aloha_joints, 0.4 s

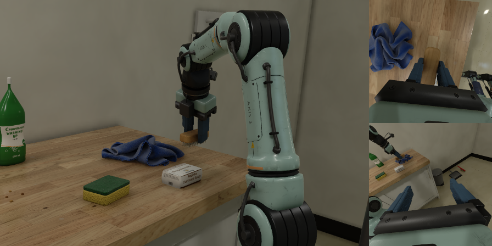R joints -10 -24 -3 136 61 45 78, 244 -44 184, 39 85 -36, 89 -45 -9, 94. L joints 64 -9 10 96 11 53 115, 221 548 110, 34 17 -93, -1 -98 -18, 36. Torso joints 265. Camera -742 -120 409, 79 58 -23, 60 -80 7
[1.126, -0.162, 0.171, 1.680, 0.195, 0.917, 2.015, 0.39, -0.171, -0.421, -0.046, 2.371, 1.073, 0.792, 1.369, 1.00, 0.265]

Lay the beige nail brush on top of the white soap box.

[1.160, -0.280, 0.037, 1.900, 0.325, 0.867, 1.776, 0.29, -0.171, -0.420, -0.047, 2.372, 1.075, 0.790, 1.367, 1.00, 0.265]
